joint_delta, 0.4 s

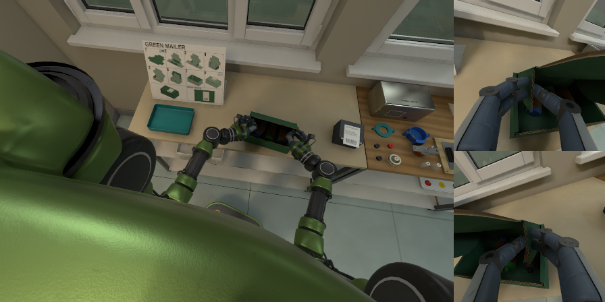R joints 0 -5 90 80 -60 25, 592 -81 143, 85 32 -42, 27 -94 -19, 0, tips 0 -7 144, 12 7 144, -12 8 145. L joints 2 -13 96 81 -50 25, 566 132 140, 90 -14 -41, -6 -98 19, 0, tips 0 7 144, 12 -8 145, -12 -7 145. Torso joints 678. Base. Camera 82 25 909, 35 17 -92, 43 -90 0

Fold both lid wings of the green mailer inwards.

R514495386648481225500t500522487i500482492m500483491 L506499389679481208500t500479488i500519492m500516492 B500500500
